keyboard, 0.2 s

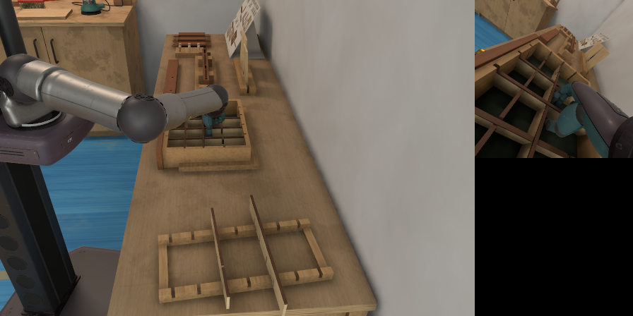R -82 681 1148, -2 99 10, -8 -11 99, 31, tips 14 24 125, 24 70 125, 6 70 125, -10 40 65, -21 39 59. Base. Camera 724, 1 57 82, 100 -2 0

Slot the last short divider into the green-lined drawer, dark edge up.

> r23 s2
